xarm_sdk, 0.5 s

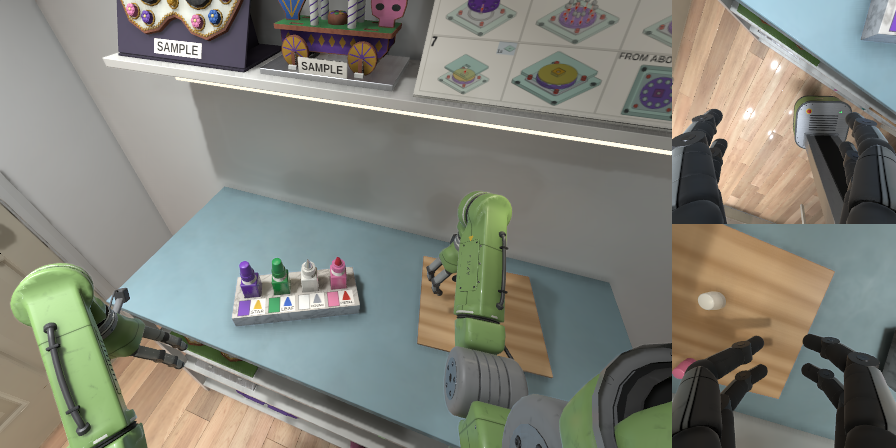R 477 -372 117, 0 1 -100, 7 100 1, 41, tips 18 -29 146, 18 28 147, -18 28 146, -18 -27 146. L 395 334 150, 0 0 -100, 0 -100 0, 126, tips 18 74 147, 18 -74 147, -18 -74 147, -18 74 147. Base. Head -10 45. Camera 113 -14 759, 70 -12 -71, -17 -99 0
right.set_servo_cartesian([477.5, -372.3, 117.2, 179.5, -0.1, 175.8])
right.set_gripper_position(274)
right.move_thumb(17.9, -28.6, 146.1)
right.move_index(18.4, 28.1, 146.5)
right.move_middle(-18.4, 27.7, 146.5)
right.move_ring(-18.4, -27.4, 146.4)
left.set_servo_cartesian([395.4, 333.6, 149.9, 180.0, 0.1, 0.0])
left.set_gripper_position(850)
left.move_thumb(18.4, 74.0, 146.6)
left.move_index(18.4, -74.1, 146.5)
left.move_middle(-18.4, -74.1, 146.5)
left.move_ring(-18.4, 74.1, 146.5)
base.move(0.0, 0.0, 0.0)
head.move(-9.9, 44.9)

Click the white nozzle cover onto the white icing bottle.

right.set_servo_cartesian([438.0, -473.4, 85.5, 180.1, -0.1, 170.4])
right.set_gripper_position(272)
right.move_thumb(17.9, -28.5, 146.1)
right.move_index(18.4, 27.9, 146.5)
right.move_middle(-18.4, 27.9, 146.4)
right.move_ring(-18.4, -27.8, 146.5)
left.set_servo_cartesian([395.5, 333.4, 150.0, 180.0, 0.0, 0.0])
